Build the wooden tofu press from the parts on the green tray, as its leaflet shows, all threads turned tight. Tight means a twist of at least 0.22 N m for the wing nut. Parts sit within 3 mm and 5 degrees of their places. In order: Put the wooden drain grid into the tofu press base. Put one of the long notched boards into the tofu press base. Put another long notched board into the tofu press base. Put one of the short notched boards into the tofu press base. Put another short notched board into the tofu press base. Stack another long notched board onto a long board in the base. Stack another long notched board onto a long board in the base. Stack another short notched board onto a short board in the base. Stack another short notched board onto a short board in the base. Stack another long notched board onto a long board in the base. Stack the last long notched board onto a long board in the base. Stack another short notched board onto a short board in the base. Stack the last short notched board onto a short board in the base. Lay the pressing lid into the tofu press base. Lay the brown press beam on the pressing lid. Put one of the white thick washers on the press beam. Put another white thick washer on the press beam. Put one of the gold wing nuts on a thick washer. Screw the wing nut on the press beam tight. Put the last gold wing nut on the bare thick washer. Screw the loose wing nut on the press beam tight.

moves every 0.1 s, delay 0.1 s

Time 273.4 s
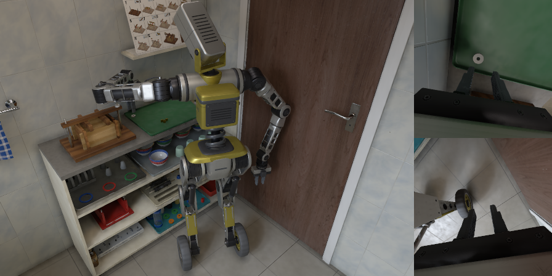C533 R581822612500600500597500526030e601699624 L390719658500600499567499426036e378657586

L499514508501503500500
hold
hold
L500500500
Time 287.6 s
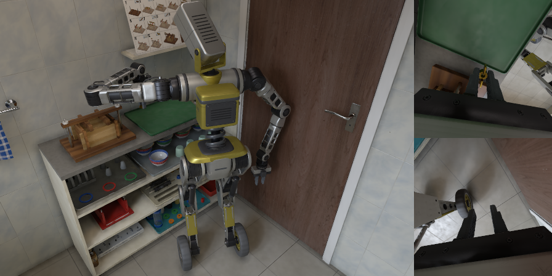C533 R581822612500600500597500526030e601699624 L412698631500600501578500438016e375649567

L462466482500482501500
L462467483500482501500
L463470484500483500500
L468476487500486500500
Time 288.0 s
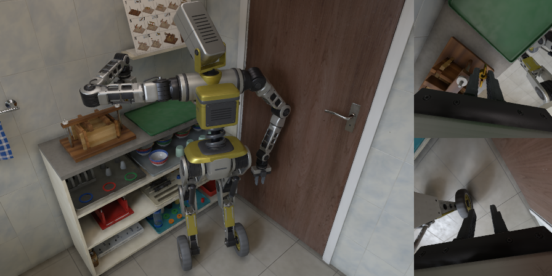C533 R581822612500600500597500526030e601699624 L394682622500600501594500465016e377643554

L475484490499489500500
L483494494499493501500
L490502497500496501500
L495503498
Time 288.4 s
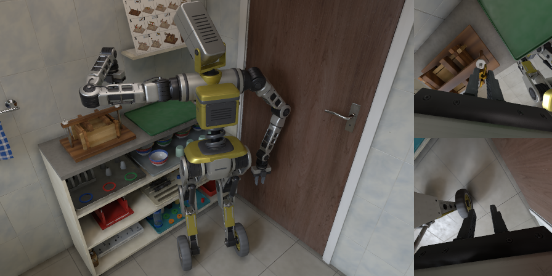C533 R581822612500600500597500526030e601699624 L383674617500600500598500481016e378641549

hold
hold
hold
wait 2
L501501501
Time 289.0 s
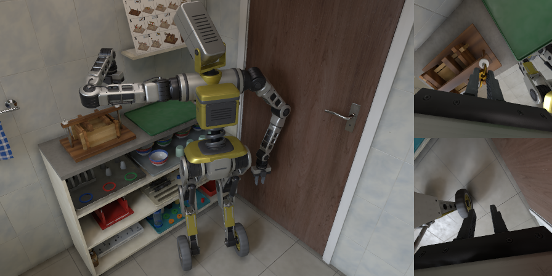C533 R581822612500600500597500526030e601699624 L382675617500600500598500483016e378641548

hold
hold
hold
L501504499
L502509498
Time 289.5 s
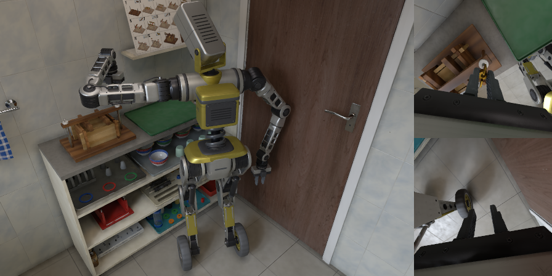C533 R581822612500600500597500526030e601699624 L382675617500600500598500483016e378641548

L502511499
L500510500
L500509500
L500508500
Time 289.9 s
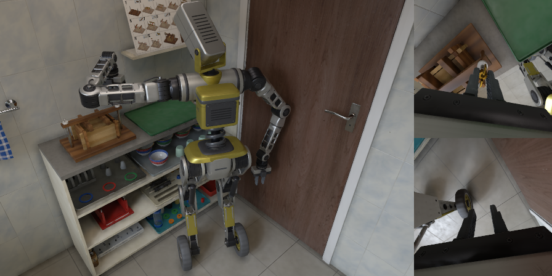C533 R581822612500600500597500526030e601699624 L382680617500600500598500483016e379641546

L500506500
L500504500
L500504500
L500505500
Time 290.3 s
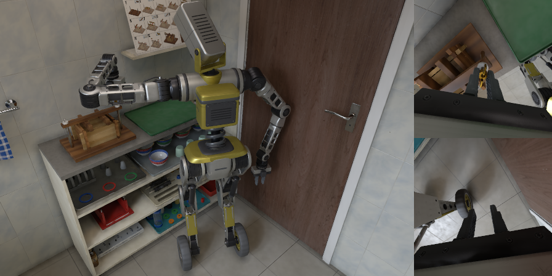C533 R581822612500600500597500526030e601699624 L382682617500600501598501483016e379640546

L500506500
L500506500499501499500
hold
hold
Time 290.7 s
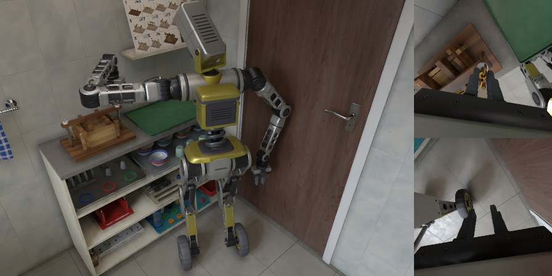C533 R581823612500600500597500526030e601699624 L382682617499600501598501482016e379640546

L500504500
L499503500
L499502500
L498502500
L499502499
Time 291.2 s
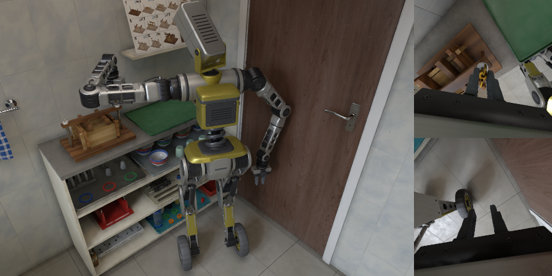C533 R581823612500600500597500526030e601699624 L382682617500600500598500482016e379640546

L500502498
hold
L502501498
L502501499
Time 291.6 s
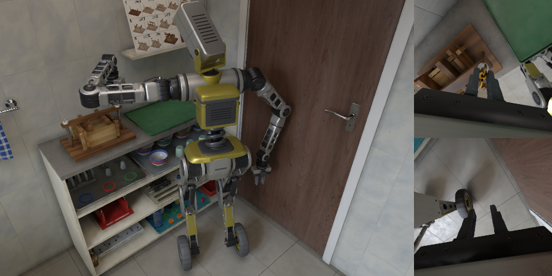C533 R581822612500600500597500526030e601699624 L382682617500600501598500482016e379640545

L502501500
hold
L501500501
L500500500
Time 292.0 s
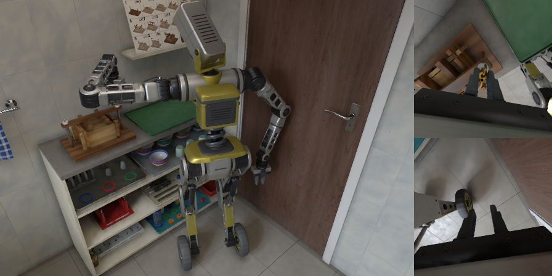C533 R581822612500600500597500526030e601699624 L382683617499600500598501482016e379640546

L499500499
hold
L500500499
L501501499
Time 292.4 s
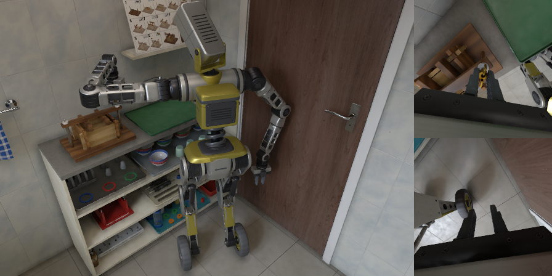C533 R581822612500600500597500526030e601699624 L382683617500600500598500482016e379640546

hold
L501502499
L501503499
hold
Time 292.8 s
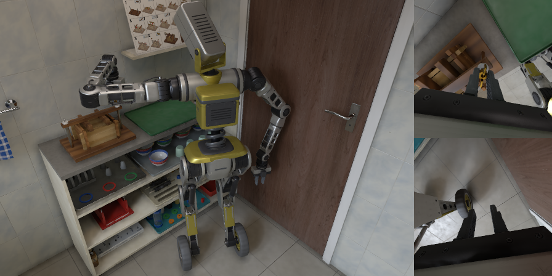C533 R581822612500600500597500526030e601699624 L382683617500600500598500482016e379640546

hold
hold
L501503499e499503500
L501506499e500503500
L501506499
